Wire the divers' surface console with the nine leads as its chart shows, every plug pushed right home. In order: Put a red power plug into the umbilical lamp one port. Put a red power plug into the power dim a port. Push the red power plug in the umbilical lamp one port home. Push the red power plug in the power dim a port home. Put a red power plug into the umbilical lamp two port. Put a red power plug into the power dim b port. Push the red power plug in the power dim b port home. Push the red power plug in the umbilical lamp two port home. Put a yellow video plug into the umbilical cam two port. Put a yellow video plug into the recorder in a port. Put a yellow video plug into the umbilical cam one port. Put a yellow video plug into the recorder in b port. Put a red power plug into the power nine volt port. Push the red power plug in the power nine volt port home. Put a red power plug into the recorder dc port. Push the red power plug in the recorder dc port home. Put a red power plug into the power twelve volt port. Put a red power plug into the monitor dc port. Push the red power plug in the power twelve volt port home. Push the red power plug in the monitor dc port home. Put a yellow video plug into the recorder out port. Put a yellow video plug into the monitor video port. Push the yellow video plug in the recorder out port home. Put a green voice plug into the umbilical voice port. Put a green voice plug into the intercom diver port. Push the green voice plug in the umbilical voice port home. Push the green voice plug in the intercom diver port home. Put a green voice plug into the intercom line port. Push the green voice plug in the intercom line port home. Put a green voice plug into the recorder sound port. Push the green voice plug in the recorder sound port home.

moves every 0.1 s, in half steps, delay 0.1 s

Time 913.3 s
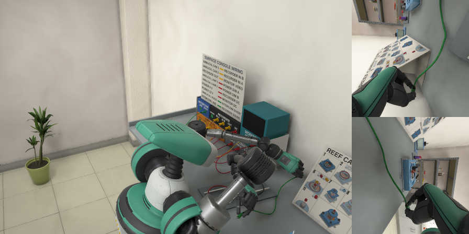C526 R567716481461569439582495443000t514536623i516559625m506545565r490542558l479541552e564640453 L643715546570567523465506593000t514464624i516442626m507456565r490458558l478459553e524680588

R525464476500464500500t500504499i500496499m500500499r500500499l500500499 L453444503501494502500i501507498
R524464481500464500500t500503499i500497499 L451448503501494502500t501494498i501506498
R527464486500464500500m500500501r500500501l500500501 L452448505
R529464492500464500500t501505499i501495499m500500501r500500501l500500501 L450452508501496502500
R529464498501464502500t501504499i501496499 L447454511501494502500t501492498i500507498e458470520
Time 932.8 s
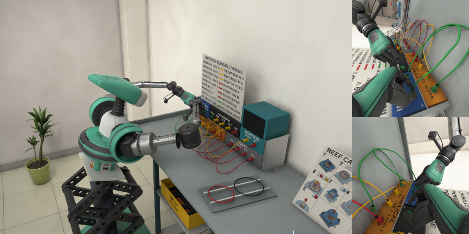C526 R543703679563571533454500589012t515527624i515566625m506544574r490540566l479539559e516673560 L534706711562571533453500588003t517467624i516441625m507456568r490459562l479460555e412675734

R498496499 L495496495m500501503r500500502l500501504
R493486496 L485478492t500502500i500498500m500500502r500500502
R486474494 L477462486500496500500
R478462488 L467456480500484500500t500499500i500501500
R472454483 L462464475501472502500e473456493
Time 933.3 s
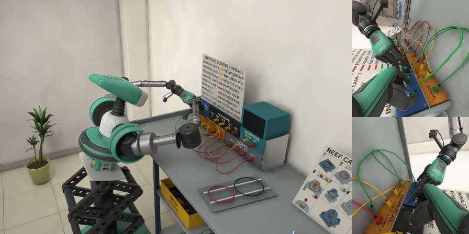C526 R541699678563571533453500589012t515527624i515566625m506544574r490540566l479539559e516671558 L530701709562571535451500587014t515473625i515433625m507456574r490459566l479461560e409672734

R474454474e493480475 L465470472500466500500
R480460466e489482470 L471476471500464500500t500496500i500503500
R493474460501500498500e491494461 L476484467498464501500t500494500i501505500
R505492457e492504457 L481496464499462502500i501505500
R512496455 L490502459498462501500t500495500i501505500
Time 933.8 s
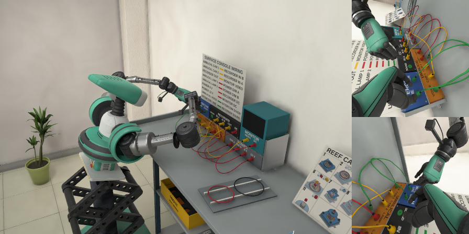C526 R536690670563570533453500589012t515527624i515566625m506544574r490540566l479539559e513669550 L522695702548571552427500568007t515468625i516437625m507456574r490459566l479461560e407662731

R514498453 L495506454500464500500t500495500i500505500
R512500453 L498510451500464500500t500495500i500505500
R512498455 L500510450500462500500t500495500i500505500
R512498455500498500500 L501512452498462501500t500495500i501505500
R512498455 L501514452498464501500t500495500i501505500
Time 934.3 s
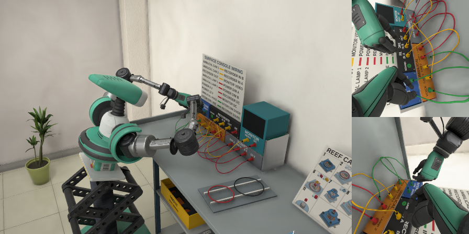C526 R540690657563570533453500588012t515527624i515566625m506544574r490540566l479539559e511672539 L520697690527571565408500539000t515461625i516444626m507456574r490459566l479461560e421654722

R512498455500500500500 L500514450499464498500t500496499i501504499
R512498455 L500512450500464500500t500491497i501509497m500500498r500500498l500499498
R512498455 L501512452500464500500m500500497r500500497l501500497e561480437
R512498455501500498500 L502516454500464500500t500494498i500505498m500500497r500500497l501500497e558484434
R510496456 L500528456500466500500m500500497r500500497l501500497
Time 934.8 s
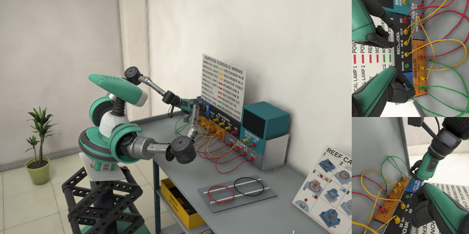C526 R543689645564569534453500588012t515527624i515566625m506544574r490540566l479539559e507676529 L519701678505572570400500507000t515458624i516447626m507456572r490459564l479461558e438648707

R512498453 L499542459498470501500t501495498m500500497r500500497
R512498455 L501554475500480500500i501504499r500499498l500499499
R513498457 L501564489500490500500l500499499
R509498464 L499560498t500496499e519520493
R506498471 L498548501e512514497
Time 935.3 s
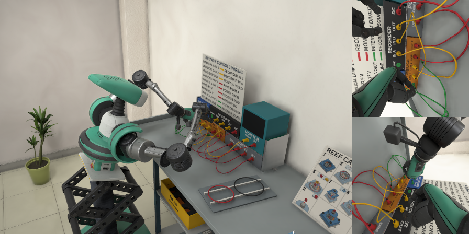C526 R546689633564568534453500588012t515527624i515566625m506544574r490540566l479539559e502679521 L519714671491572569401500488000t515458624i517446626m507456569r490459561l479460555e448653698

R504498484 L498528501
hold
hold
Lt500496498
L500502500
L499518504
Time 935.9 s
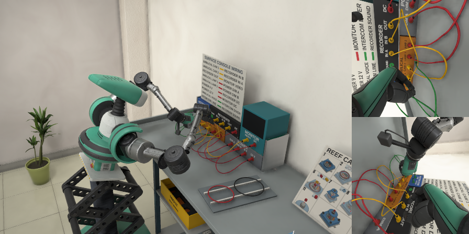C526 R547689631564568534453500588012t515527624i515566625m506544574r490540566l479539559e501680520 L519719671492572569401500488000t515458624i517447626m507456568r490459561l479460555e449654698

L498538509
L497548511
L499548511
L498540509
L497532505e505506496
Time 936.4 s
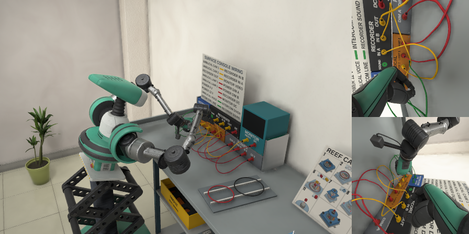C526 R547689631564568534453500588012t515527624i515566625m506544574r490540566l479539559e501680520 L519730673492572569401500488000t515458624i517447626m507456568r490459561l479460555e451660700

L494526500e503502497
L490520494e505506496
L485512490i500503499
L479506485t500496499
L474502480i501503499
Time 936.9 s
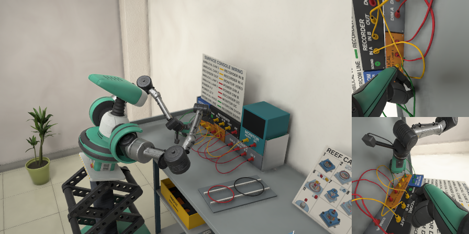C526 R547689631564568534453500588012t515527624i515566625m506544574r490540566l479539559e501680520 L516735672492572569401500488000t515458624i516446626m507456568r490459561l479460555e452660699

L469502478t501491497i502509497
L466502474t502486495i503515494m500500498r500499498l500500499
L464502475m500500497r500499497l500499498
L462504475i502515494m500500497
L462504477i502515494m500500497r500499497l500499498
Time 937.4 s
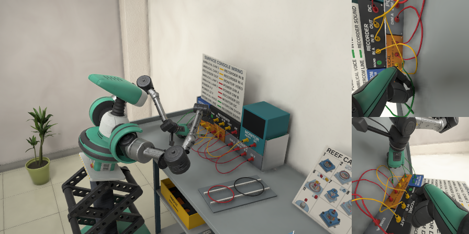C526 R547689631564568534453500588012t515527624i515566625m506544574r490540566l479539559e501680520 L508735666492572569401501488000t515456623i517447626m507456566r490458559l478459553e452660698

L461504480m500499498l500499498e500490492
L460504482t502486495i503516494m500499498
L460506482t502487495
L459508480
R500500500 L460510482
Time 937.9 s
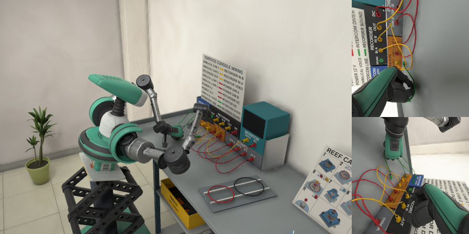C526 R547689631564568534453500588012t515527624i515566625m506544574r490540566l479539559e501680520 L499734661493572569401502488000t515454623i521446626m507455563r490457556l478458551e452658696

L462512484i498516493
L473512491
hold
hold
hold
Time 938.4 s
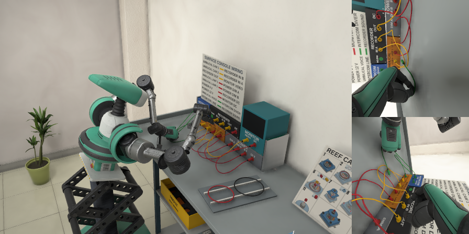C526 R547689631564568534453500588012t515527624i515566625m506544574r490540566l479539559e501680520 L493735659492572569401501488000t513455623i516446626m507455563r490457556l478458551e453658695

hold
hold
hold
L489502497
L482502495
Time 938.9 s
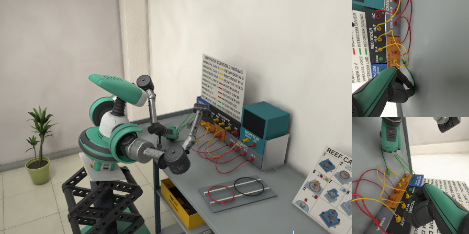C526 R547689631564568534453500588012t515527624i515566625m506544574r490540566l479539559e501680520 L493735659492572569401501488000t513455623i516446626m507455563r490457556l478458551e453658695

L479502493
L477502492t504488496
L477502492
L479502493
L486502496
